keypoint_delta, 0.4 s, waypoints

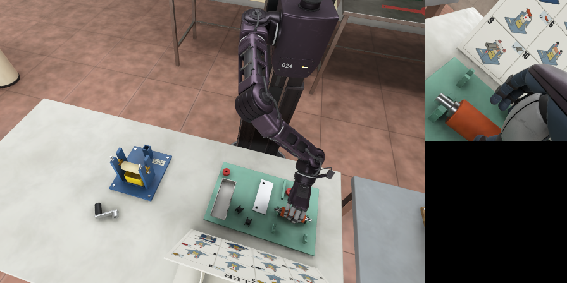R 303 804 310, -5 98 -17, -30 -17 -94, 40, tips 13 15 104, 17 66 105, 3 68 105, -10 67 102, -23 69 92. Base. Camera 860, 2 80 60, 100 -3 0

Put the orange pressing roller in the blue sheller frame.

R499524500502501505499499497t500498500i500500501m500499500r500500500l500500500 B500500500
